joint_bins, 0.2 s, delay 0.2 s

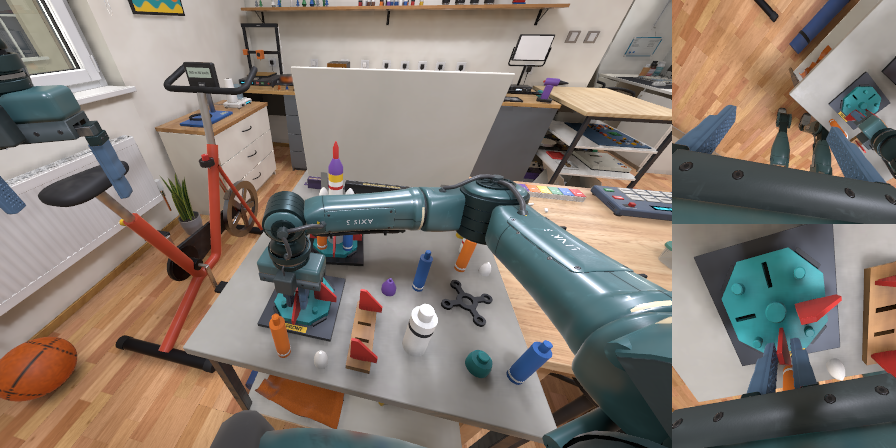R joints 80 23 -89 99 -99 88 106, 430 -45 60, 0 1 -100, -50 -86 -1, 17. L joints 119 40 -97 84 -69 104 -134, 486 218 324, 0 0 -100, 0 -100 0, 110. Torso joints 336. Base. Camera 112 -26 497, 75 -24 -62, -30 -95 0

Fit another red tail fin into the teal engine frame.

138 130 136 131 139 138 120 40 128 128 128 128 128 128 128 255 128 128 128 128
